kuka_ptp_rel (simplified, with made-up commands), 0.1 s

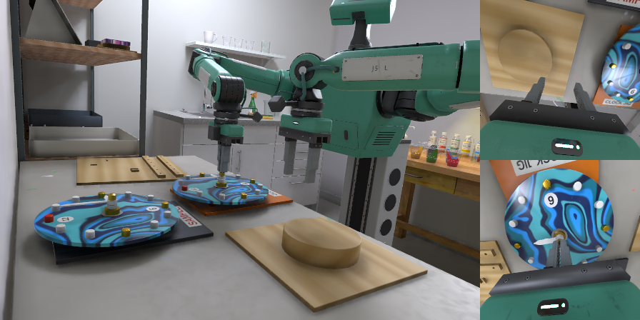R joints 100 15 -105 97 -82 76 77, 541 16 91, 1 0 -100, -5 100 0, 4. L joints 103 59 -102 119 95 -86 60, 494 273 136, 0 0 -100, 0 -100 0, 60. Torso joints 564. Base. Camera 962 800 292, -51 -84 -19, -86 50 8

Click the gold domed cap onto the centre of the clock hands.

R: PTP_REL {A1 -0.16, A2 -0.06, A3 -0.09, A4 -0.16, A5 -0.08, A6 -0.10, A7 -0.09}
R: GRIP(6.8)
L: PTP_REL {A1 -0.03, A2 -0.06, A3 -0.01, A4 -0.13, A5 0.02, A6 0.00, A7 -0.08}
